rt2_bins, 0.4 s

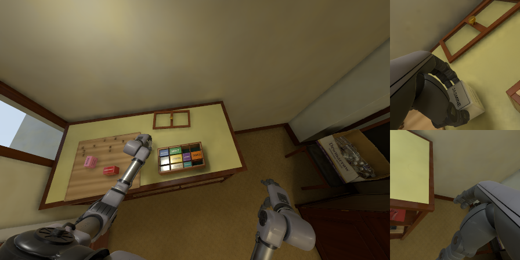R 350 -270 1103, 0 0 -100, 100 0 0, 96, tips 15 -12 123, 26 105 124, 5 106 125, -16 106 122, -40 102 103. L 443 448 914, 0 0 -100, -93 -36 0, 48, tips 15 -14 124, 23 -76 126, 5 -77 125, -11 -40 66, -27 -38 59. Base. Camera 221 22 1783, 44 16 -88, 34 -94 0

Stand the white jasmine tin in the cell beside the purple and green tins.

0 128 128 128 128 128 128 0 128 128 128 128 128 128 128 128 128 128 128 128 128 128 128 128 128 142 128 128 128 174 128 118 126 127 133 127 128 133 127 128 128 125 128 128 126 128 128 128
